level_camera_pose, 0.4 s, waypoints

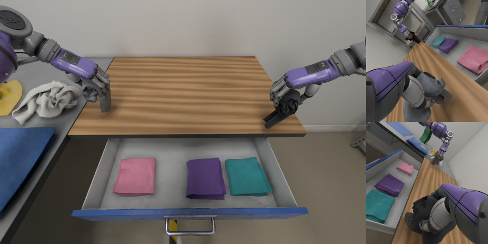R 318 312 339, -2 100 7, -98 -3 20, 29, tips 16 23 124, 21 68 126, 4 68 125, -13 63 122. L -296 313 408, 2 97 24, -100 0 8, 27, tips 16 -26 124, 21 -68 125, 4 -68 125, -13 -64 122. Base. Head 0 50. Camera 1235, 0 77 64, 100 0 0
R579578335498600507402497520029t500500500i500500500m500500500r500500500 L426578352502597524400500508027t500500500i500500500m500500500r500500500 B500500500 E500500

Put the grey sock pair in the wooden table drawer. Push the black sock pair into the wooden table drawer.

R579578334498600507402497520028t500501500r500500499 L426578352502597524400500508026 E500499
